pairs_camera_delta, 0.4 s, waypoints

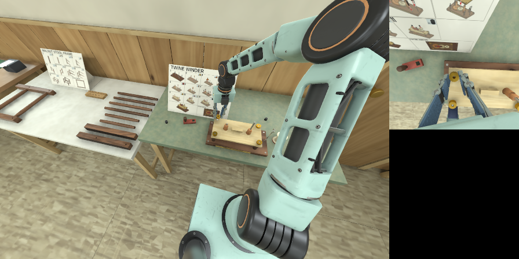R 138 -85 749, 0 57 82, 100 -7 5, 27. Base. Camera 692, 0 -57 -82

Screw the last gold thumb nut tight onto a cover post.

position x=+0 y=+8 z=+10 rotation rx=+0.1 ry=-0.1 rz=+0.0 grip=-27 | base forward=+0 left=+0 turn_left=+0.0
